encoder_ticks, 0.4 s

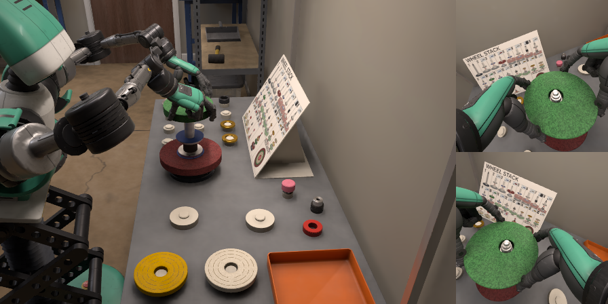R joints 137 34 -105 116 79 -64 102, 501 24 1009, 3 34 -94, 99 -10 0, 96, tips 14 -13 123, 24 104 125, 6 106 125, -10 40 66, -21 39 60. L joints 105 65 -72 121 82 -69 59, 513 138 1011, -3 -34 -94, -100 9 0, 96, tips 11 15 120, 24 -106 124, 7 -107 125, -10 -40 66, -21 -39 59. Torso joints 167. Base. Camera 371 -1066 1574, 18 83 -53, 98 -21 0
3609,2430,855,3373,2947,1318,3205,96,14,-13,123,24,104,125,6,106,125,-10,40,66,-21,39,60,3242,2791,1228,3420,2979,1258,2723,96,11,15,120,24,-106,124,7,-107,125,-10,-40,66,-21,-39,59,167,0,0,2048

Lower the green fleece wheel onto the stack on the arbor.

3571,2414,821,3388,2872,1342,3263,87,28,9,128,25,91,128,5,106,125,-10,41,66,-21,39,60,3209,2805,1182,3448,2932,1317,2734,91,19,8,123,27,-94,127,6,-107,125,-10,-40,66,-21,-40,58,169,0,0,2048
